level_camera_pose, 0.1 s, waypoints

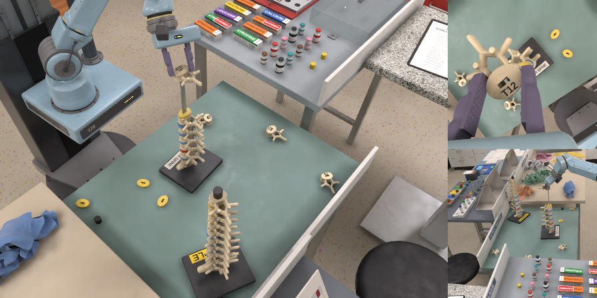R -103 587 697, 22 81 -55, -93 0 -38, 37. Base. Camera 967, 2 78 62, 100 -2 0
R474647424522581445407500462037 B500500500

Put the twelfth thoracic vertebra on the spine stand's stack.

R474652424522581445407500462028 B500501500
